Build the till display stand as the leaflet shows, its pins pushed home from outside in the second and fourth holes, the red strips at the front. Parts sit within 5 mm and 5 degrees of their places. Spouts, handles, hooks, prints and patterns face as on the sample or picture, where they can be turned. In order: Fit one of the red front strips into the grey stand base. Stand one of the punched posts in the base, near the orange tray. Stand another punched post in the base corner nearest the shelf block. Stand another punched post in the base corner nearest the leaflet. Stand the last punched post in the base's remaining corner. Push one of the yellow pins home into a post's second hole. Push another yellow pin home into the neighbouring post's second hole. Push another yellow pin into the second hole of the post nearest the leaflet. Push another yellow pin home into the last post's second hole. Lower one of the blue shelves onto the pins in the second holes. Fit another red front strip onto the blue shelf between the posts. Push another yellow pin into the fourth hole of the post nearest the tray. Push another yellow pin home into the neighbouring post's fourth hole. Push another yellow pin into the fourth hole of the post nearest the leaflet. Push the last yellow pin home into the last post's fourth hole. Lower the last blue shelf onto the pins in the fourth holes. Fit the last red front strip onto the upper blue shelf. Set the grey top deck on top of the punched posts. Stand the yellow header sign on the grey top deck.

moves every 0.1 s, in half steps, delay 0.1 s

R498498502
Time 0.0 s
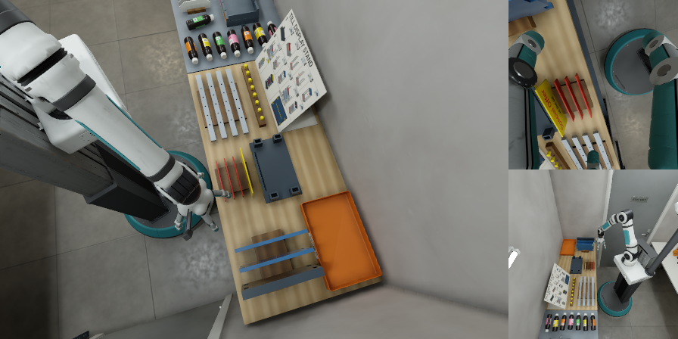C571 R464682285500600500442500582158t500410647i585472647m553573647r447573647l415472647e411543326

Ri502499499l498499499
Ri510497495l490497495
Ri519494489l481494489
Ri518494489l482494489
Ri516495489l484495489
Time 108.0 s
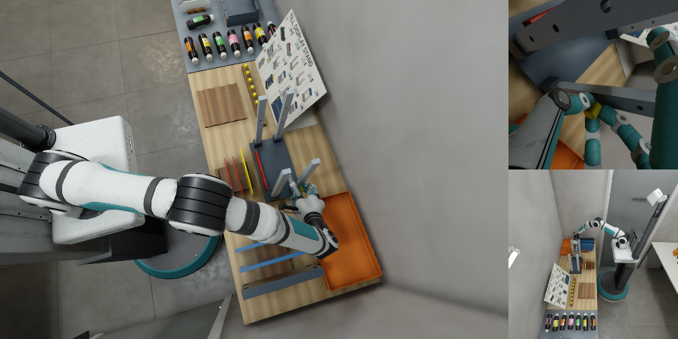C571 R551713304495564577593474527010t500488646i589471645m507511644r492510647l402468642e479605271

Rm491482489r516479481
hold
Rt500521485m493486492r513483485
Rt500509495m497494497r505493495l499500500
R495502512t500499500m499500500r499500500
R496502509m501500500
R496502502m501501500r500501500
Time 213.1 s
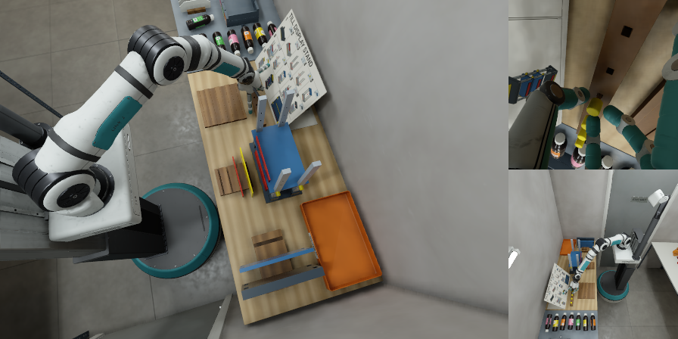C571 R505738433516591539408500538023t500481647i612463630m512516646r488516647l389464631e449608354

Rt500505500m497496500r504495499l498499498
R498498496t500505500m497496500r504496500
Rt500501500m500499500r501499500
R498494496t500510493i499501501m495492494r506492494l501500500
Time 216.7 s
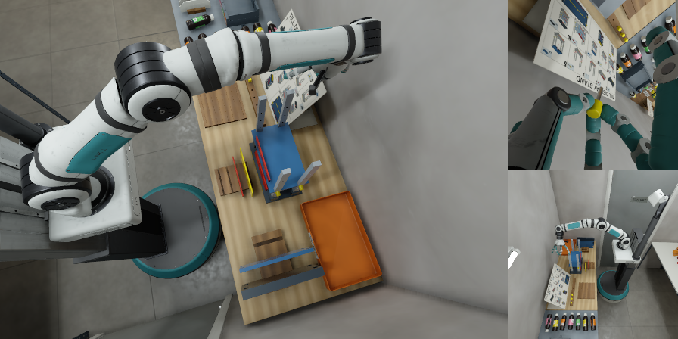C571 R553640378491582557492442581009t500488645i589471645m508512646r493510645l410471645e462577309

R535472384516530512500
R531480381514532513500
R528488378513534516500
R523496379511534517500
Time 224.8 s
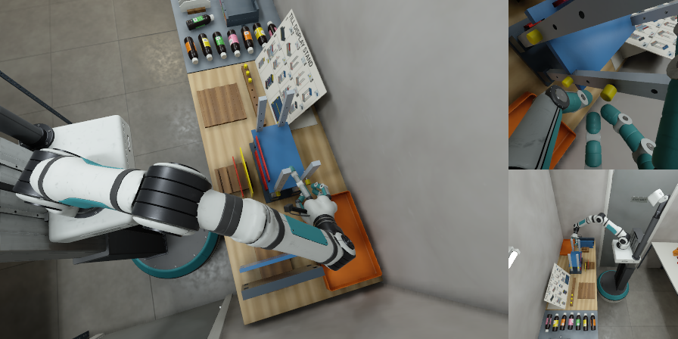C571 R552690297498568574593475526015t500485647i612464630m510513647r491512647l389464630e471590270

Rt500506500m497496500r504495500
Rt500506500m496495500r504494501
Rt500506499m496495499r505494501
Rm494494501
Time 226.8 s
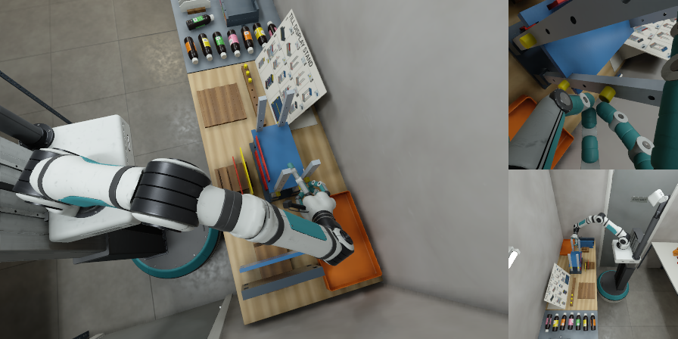C571 R552690299497568574593475526007t500488646i612464630m509508646r491504646l389464631e471589271

Ri502499498m499501500r500505501
Rr501502501
R499496498t500498500m501502500r499503500
R510486490500500496500t500494500m503505500r497505500
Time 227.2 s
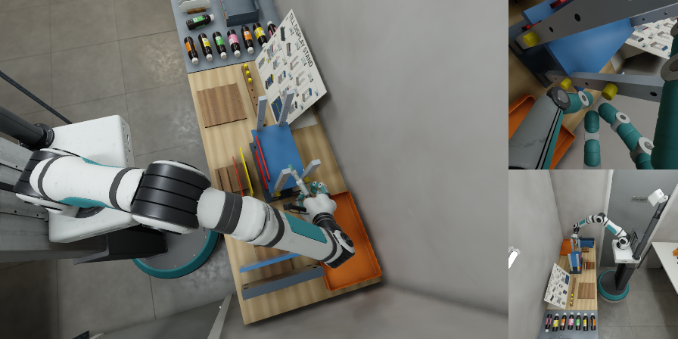C571 R552690298498568574593475526012t500486646i612463630m509510646r491510647l388464630e471590271

R523474476498498492500t500493500m504507500r496507500
R537458460497496486500
R546442450496494480500
R544424451493490474500
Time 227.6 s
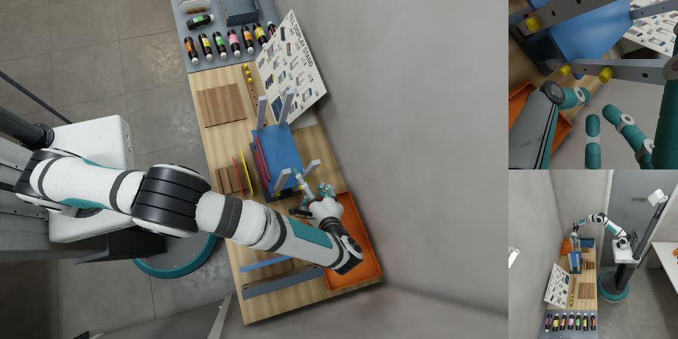C571 R557685293501569573591470528025t500479646i613463629m512516646r488516646l388464630e471590269

R537412464491488471500
R529404496490484469500
R523404531489480472500
R520412562488478477500
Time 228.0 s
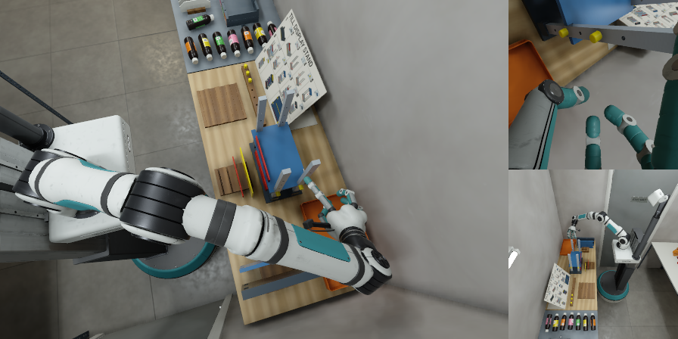C571 R566667286509572569580454538027t500479646i613463629m513517646r487517647l388464630e468586268

R518426581487476480500
R519438594486476483500
R517448600487478484500
R512452603488480486500
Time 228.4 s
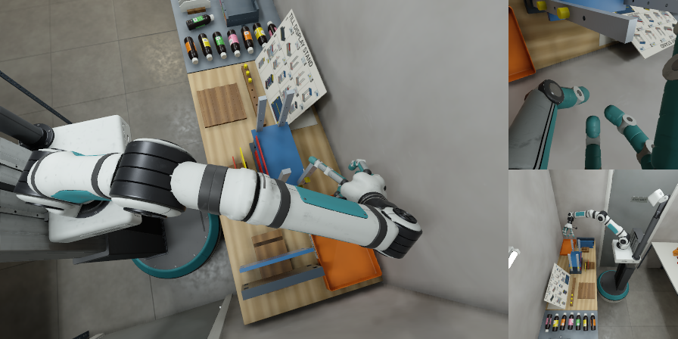C571 R571651302509577563564447556027t500479646i613463629m513517646r487517647l388464630e467581277

R508456604486480487500
R505460606486480487500
R501468608486480487500
R494476608485480490500
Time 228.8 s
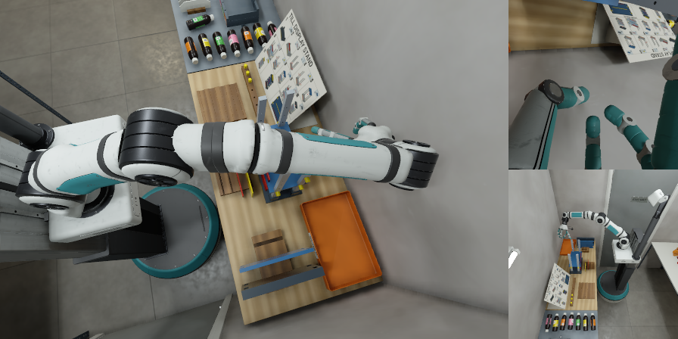C571 R574642325507583556548448570027t500479646i613463629m513518646r487517647l388464630e467580289

R488482609485480490500
R479490609485480490500
R472496608484478491500
R464502606485478492500
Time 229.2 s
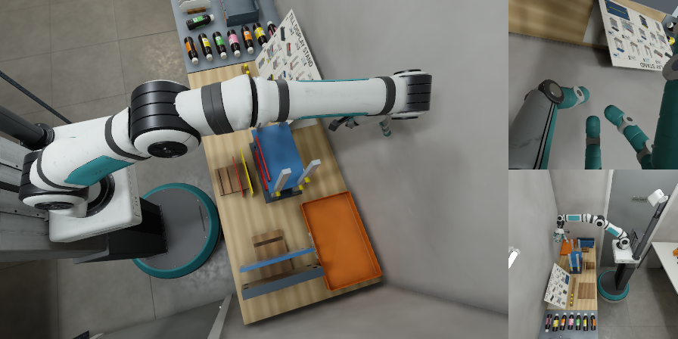C571 R572638349506588547533454582027t500479646i613463629m513518646r487517647l388464630e467581301

R457508602485478492500
R452516596484478491500
R448524594483478489500
R444534589484476488500
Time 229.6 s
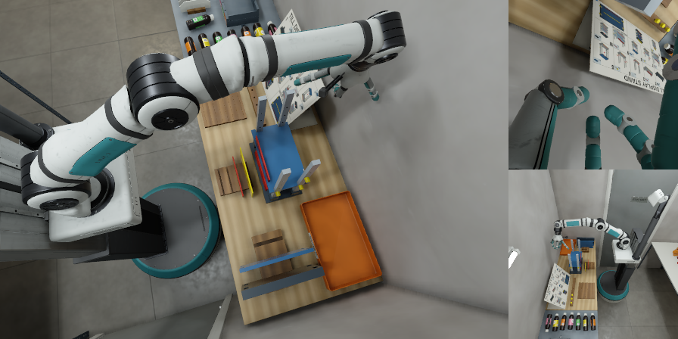C571 R563641371505593536515463592027t500479646i613463629m513518646r487517647l388464630e464582313

R442542583486476487500
R440550575488478486500
R439558569490476485500
R439564564491476484500
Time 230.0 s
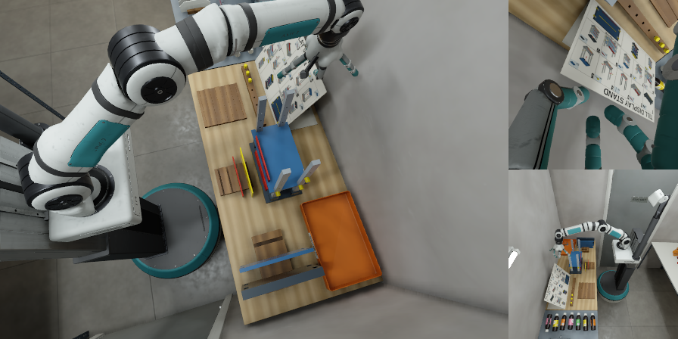C571 R550652392509596526493474596027t500479646i613463629m513518646r487517647l388464630e455578325

R439568560493476483500
R437570556493474483500
R437572552495472482500
R439574551498470483500
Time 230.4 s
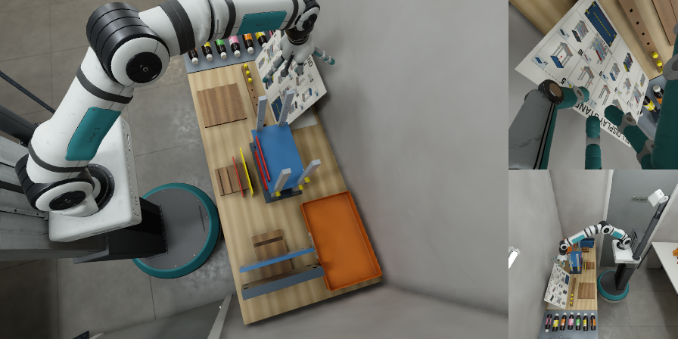C571 R539666404515596523474481595027t500479646i613463629m513518646r487517647l388464630e450576330

R438576549498470483500
R439578547499470485500
R440580546500468487500
R443580546501466488500
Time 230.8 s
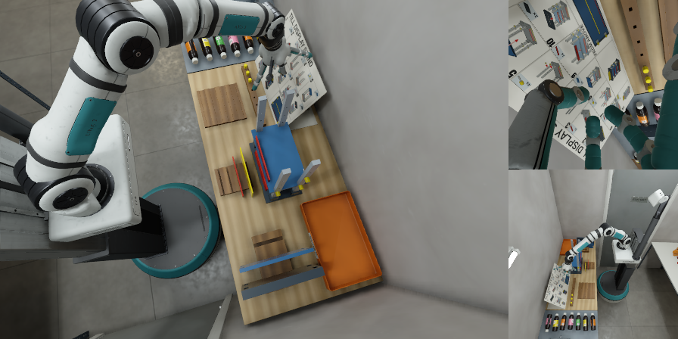C571 R526683416522594525452488587027t500479646i613463629m513518646r487517647l388464630e446577337

R443582546501466488500
R447582545501466488500
R448584544502464490500
R452586546502464490500
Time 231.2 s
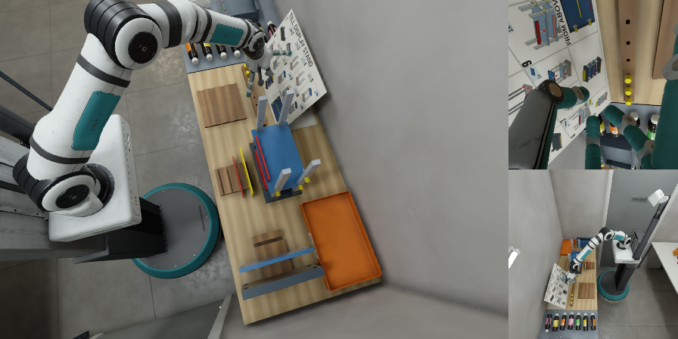C571 R512703428523592531428494569027t500479646i613463629m513518646r487517647l388464630e444586347

R457588546502466490500
R466588546501466493500
R471584543500468496500
R481566533501476497500
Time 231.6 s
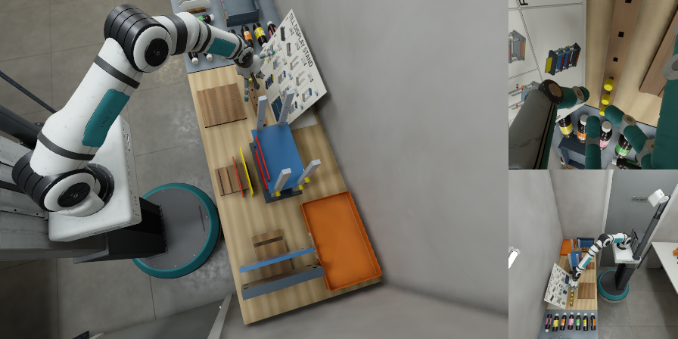C571 R505721437520591536414499550027t500479646i613463629m513518646r487517647l388464630e445597353

R489546522501484497500
R494520510
R496504502502498499500
hold
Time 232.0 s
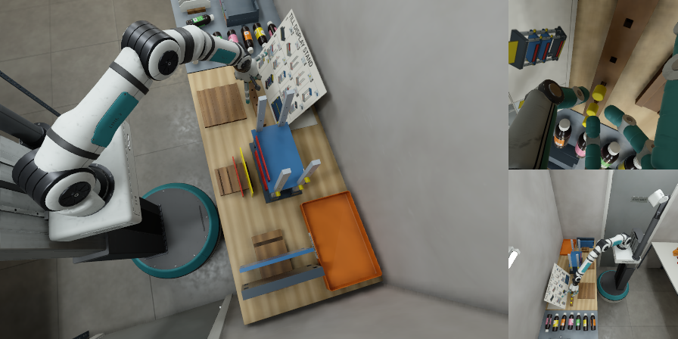C571 R502732443517591539408501538027t500479646i613463629m513518646r487517647l388464630e445607357

hold
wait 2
R500496496
R501496493
hold
